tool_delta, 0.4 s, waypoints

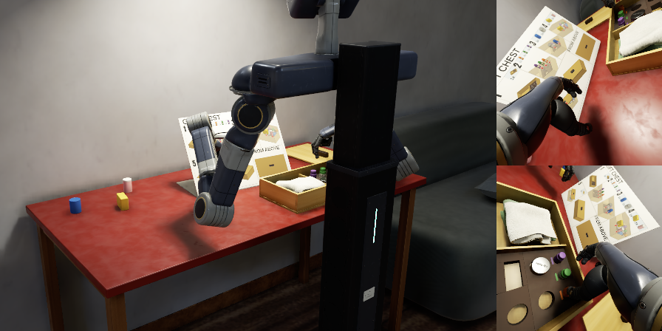R 304 578 1879, -6 100 1, -99 -6 10, 60, tips 15 9 124, 23 84 126, 6 84 125, -10 40 66, -21 40 59. L -92 577 1671, 2 100 7, -33 8 -94, 68, tips 15 -5 124, 24 -88 126, 6 -88 125, -10 -41 66, -22 -39 60. Base. Camera 1452, 0 31 95, 100 0 0

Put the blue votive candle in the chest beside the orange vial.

R500500500500500500499t500500500i500500500m500499500r500500500l500500499 L500500500t500500500i500501500m500500500r500500500l501500500 B524547499
